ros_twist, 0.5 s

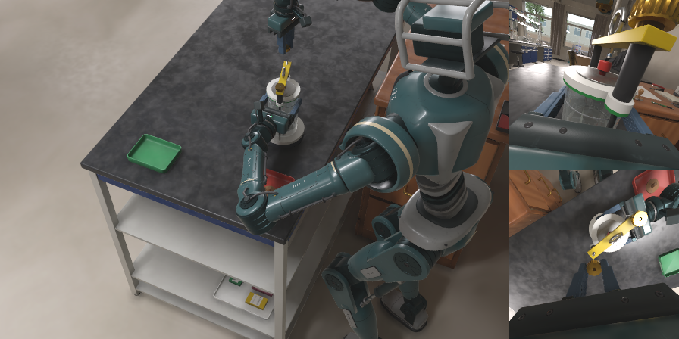R 523 9 302, -1 -1 -100, -8 100 -1, 25. L 490 52 149, 32 -95 2, -95 -32 0, 89. Base. Camera -422 1081 1415, 47 -46 -76, -72 -69 -3

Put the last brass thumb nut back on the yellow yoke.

right_twist: {linear: {x: -0.008, y: -0.002, z: -0.024}, angular: {x: 0.00, y: 0.00, z: 0.00}}
right_gripper: {position: 0.016}
left_twist: {linear: {x: 0.000, y: 0.000, z: 0.000}, angular: {x: 0.00, y: 0.00, z: 0.00}}
left_gripper: {position: 0.080}
cmd_vel: {linear: {x: 0.000, y: 0.000}, angular: {z: 0.000}}
